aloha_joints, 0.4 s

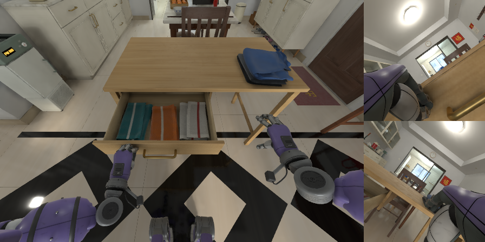R joints 62 85 -86 129 -52 -58 125, 436 -309 781, 62 -1 -79, 79 0 62, 96, tips 15 -12 123, 21 105 124, 4 106 125, -12 107 122. L joints 37 57 -77 115 -76 -73 119, 395 200 702, 75 0 -66, -66 0 -75, 0, tips 13 -41 122, 22 -49 125, 4 -47 123, -13 -51 122. Torso joints 345. Base. Head 0 54. Camera 181 0 1214, 58 0 -81, 0 -100 0
[0.648, 1.003, -1.339, 2.015, -1.322, -1.278, 2.082, 0.00, 0.013, -0.041, 0.122, 0.022, -0.049, 0.125, 0.004, -0.047, 0.123, -0.013, -0.051, 0.122, 1.076, 1.484, -1.509, 2.249, -0.914, -1.007, 2.173, 1.00, 0.015, -0.012, 0.123, 0.021, 0.105, 0.124, 0.004, 0.106, 0.125, -0.012, 0.107, 0.122, 0.345, 0.000, 0.000, 0.000, 0.000, 0.951]

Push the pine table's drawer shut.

[0.753, 0.969, -1.321, 1.941, -1.239, -1.198, 2.086, 0.00, 0.013, -0.042, 0.122, 0.022, -0.049, 0.126, 0.003, -0.051, 0.125, -0.013, -0.051, 0.122, 1.078, 1.483, -1.508, 2.249, -0.910, -1.004, 2.170, 1.00, 0.015, -0.011, 0.123, 0.021, 0.105, 0.124, 0.004, 0.105, 0.125, -0.012, 0.107, 0.122, 0.345, 0.000, 0.000, 0.000, -0.001, 0.951]
